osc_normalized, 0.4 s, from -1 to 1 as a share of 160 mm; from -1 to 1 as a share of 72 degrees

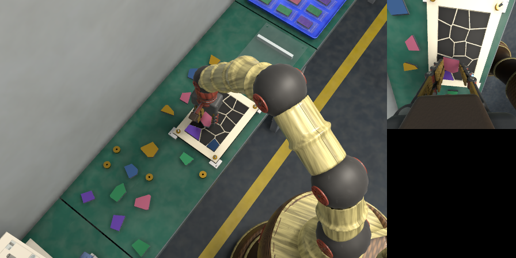R 516 -287 66, 1 1 -100, -100 10 -1, 42. Base. Camera 261 308 1520, 18 -34 -92, -92 -40 -3

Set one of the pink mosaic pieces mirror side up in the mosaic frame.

[-0.365, -0.118, -0.073, -0.004, -0.001, -0.020, 0.42, 0.000, 0.000, 0.000]
